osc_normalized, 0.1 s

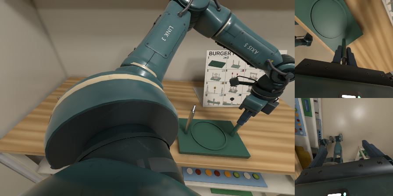R 307 -281 263, 0 0 -100, 0 -100 0, 110. L 487 265 125, 0 1 -100, 96 29 0, 15. Base. Head 72 39. Camera 55 81 483, 23 74 -64, 95 -30 0

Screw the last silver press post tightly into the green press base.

[0.000, 0.000, 0.000, 0.000, 0.000, 0.000, -1.00, 0.000, 0.000, 0.000, 0.000, 0.000, -0.342, 0.99, 0.000, 0.000, 0.000, 0.000, 0.000]
